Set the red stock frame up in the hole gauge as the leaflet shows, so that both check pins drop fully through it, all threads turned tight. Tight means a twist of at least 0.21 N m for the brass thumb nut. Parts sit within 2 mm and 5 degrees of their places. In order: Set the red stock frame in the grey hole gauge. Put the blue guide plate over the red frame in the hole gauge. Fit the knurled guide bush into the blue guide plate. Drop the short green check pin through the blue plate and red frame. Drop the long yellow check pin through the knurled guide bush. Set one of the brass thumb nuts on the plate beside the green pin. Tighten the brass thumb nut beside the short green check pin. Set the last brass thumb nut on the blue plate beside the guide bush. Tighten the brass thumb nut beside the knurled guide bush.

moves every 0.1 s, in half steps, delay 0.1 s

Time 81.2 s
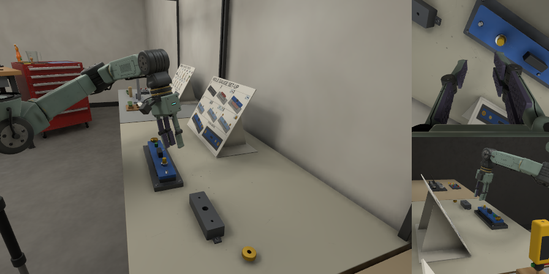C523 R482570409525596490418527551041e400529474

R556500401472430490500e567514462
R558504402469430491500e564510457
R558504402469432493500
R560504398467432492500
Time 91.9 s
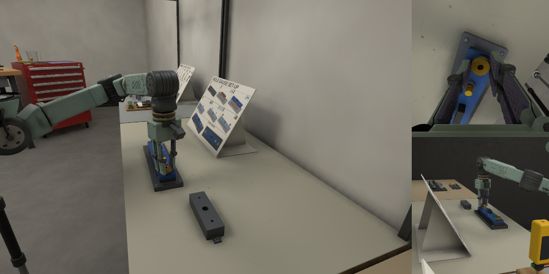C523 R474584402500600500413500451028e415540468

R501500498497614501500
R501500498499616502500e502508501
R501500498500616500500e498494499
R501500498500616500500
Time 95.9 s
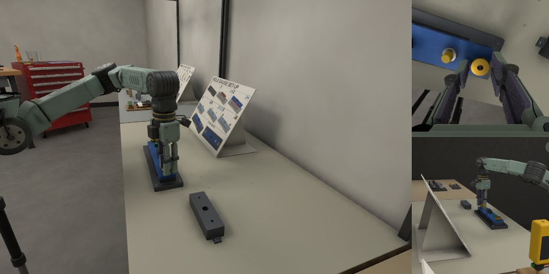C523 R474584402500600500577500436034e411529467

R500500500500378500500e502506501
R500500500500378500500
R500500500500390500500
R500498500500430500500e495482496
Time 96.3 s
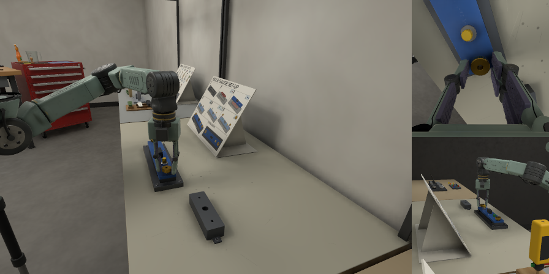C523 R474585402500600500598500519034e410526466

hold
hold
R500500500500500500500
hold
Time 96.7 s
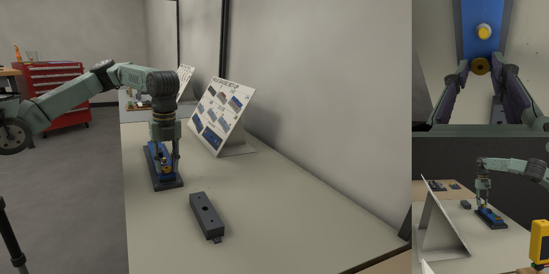C523 R474584401500600500592500539035e410526466

R500500500500502500487
R500500500500508500500
R500500500500520500500
R500500500500546500500
R500500500500572500500
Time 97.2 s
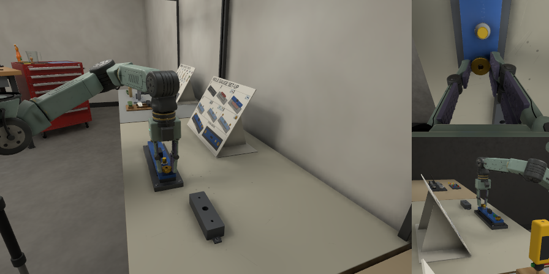C523 R474584401500600500596500529029e411527466

R500500500500594500500
R502500501500610500500
R502500501500614500490
R502500501500616500500e513540505
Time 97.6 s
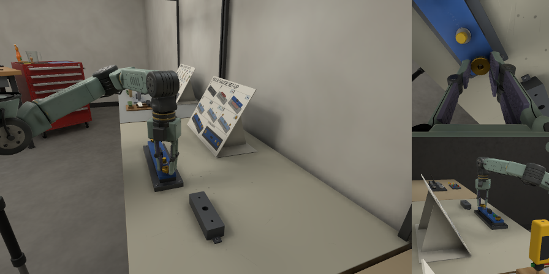C523 R474584402500600500592500460028e413533467

R502500501500614500500
R502500501500614500500
R503500499500614500500e504512501
R503500499498616499500e500500500
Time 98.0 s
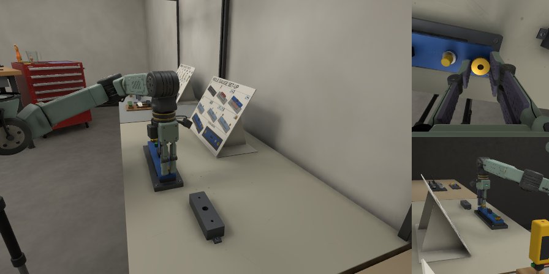C523 R474584402500600500533500405028e415539468

R503500499498614499500
R503500499500614500500e500500500
R501500498500614500500e498494499
R501500498498616499500
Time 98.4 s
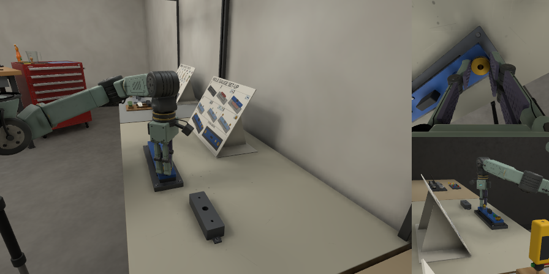C523 R474584402500600500452500412028e415539468

R501500498498616499500e500500500
R501500498500616500500e498492499
R501500498500616500500
R501500498499618502500e500500500
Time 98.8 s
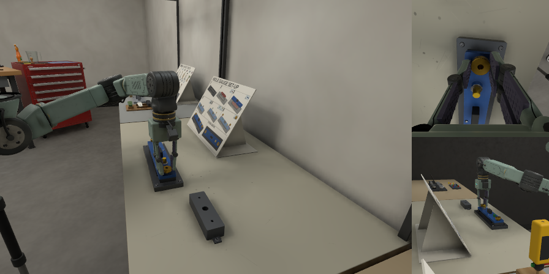C523 R474584402500600500403500477028e415540468

R501500498499614502500e498492499
R501500498500616500500
R501500498500614500500e500500500
R499500497499616502500e497496501
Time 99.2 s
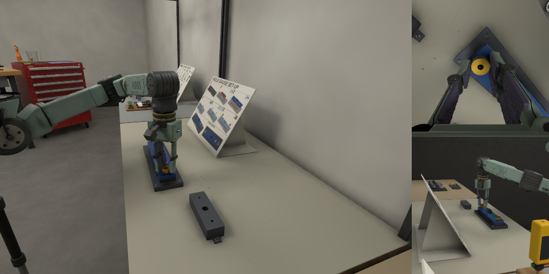C523 R474585402500600500417500556028e415539468

R499500497499614502500
R498500499499616502500e500500500
R500500500499614502500e498494499
R500500500500616500500
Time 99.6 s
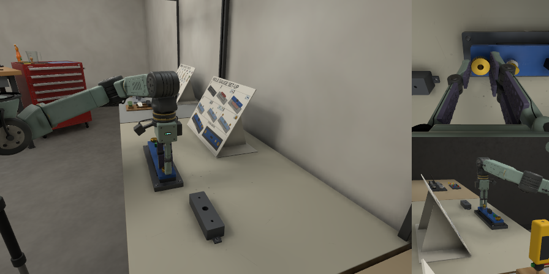C523 R474585402500600500487500599028e415539468

R500500500500614500500
R500500500500608500500
R500500500500570500500
hold
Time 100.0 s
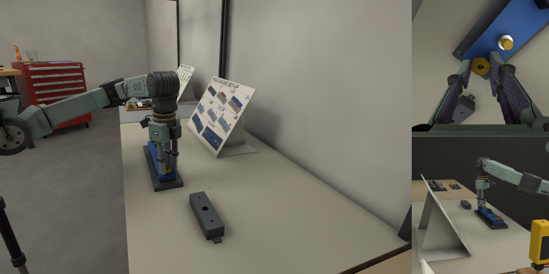C523 R474585402500600500560500580028e416543468

hold
R500500500500500500500
R500500500500498500510
R500500500500484500506
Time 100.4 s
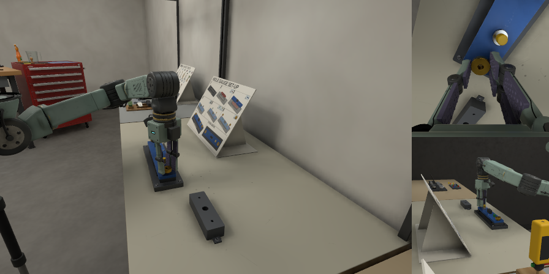C523 R474585402500600500563500578029e416543468

R500500500500464500500
R500500500500430500500
R500500500500400500500
R500500500500382500500
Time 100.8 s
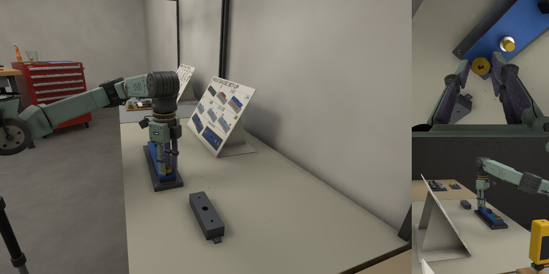C523 R474585402500600500521500598034e415540468

R500500500500382500500
R500500500500380500500
R500500500500380500500e486462497
R500500500500378500500
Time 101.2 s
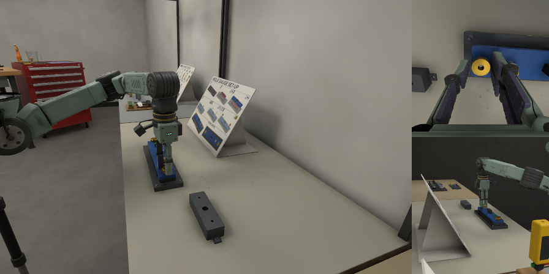C523 R474585401500600500439500579034e413533467

R499500502500380500500
R499500502500380500500e496492501
R500500500500380500500
R501500498500380500500e501506503
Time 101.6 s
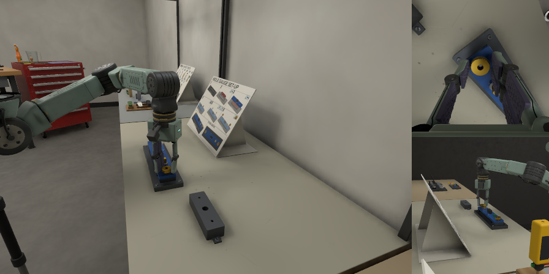C523 R474585402499600500400499504034e412529466

R500498500501382498500e499502502
R500500500500382500500e499502502
R500500500500378500500e500502500
R500500500500378500500
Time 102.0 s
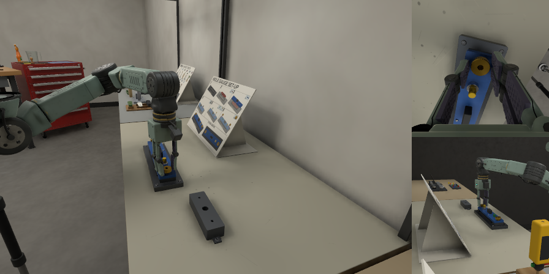C523 R474585402500600500433500426034e412530467

R500500500500382500500e500502500
R500500500500380500500e500498500
R500502500500380500500e504508501
R500500500502380501500e500500500
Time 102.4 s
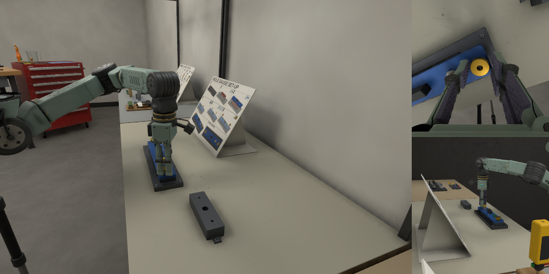C523 R474585402500600500513500401034e411529467

R500500500500382500500e500502500
R500498500500382500500e500500500
R500500500500380500500e498496499
R500500500500380500500e502504501
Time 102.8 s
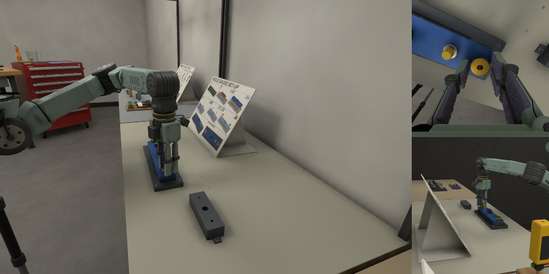C523 R474585401500600500584500446034e411529466

R500500500500380500500
R500500500500382500500
R500500500500388500500
R500500500500430500500
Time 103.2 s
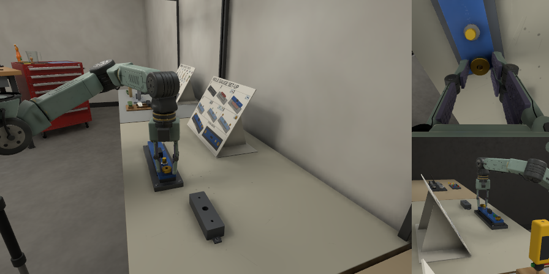C523 R474585401500600500596500527034e410524465

R500500500500472500500
hold
hold
R500500500500508500488
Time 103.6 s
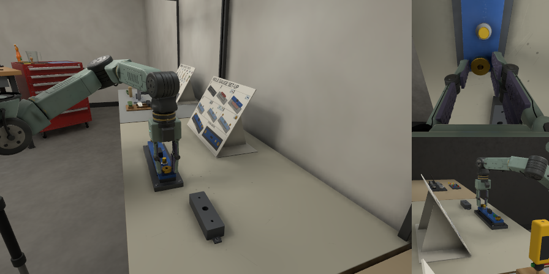C523 R474585401500600500592500538034e409523465

R500500500500520500500e505514504
R500500500500546500500
R500500500500572500500
R500500500500594500500
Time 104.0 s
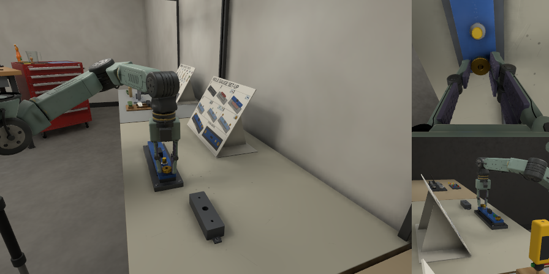C523 R474585401500600500600500508029e411527466

R500500500500608500500
R502500501500614500500
R502500501500616500490e513540507
R502500501500612500500
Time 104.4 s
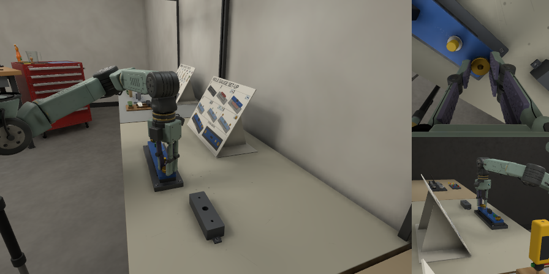C523 R474585402500600500575500434028e413534467

R502500501500614500500
R502500501500614500500
R503500499500614500500
R503500499498614499500e499502502
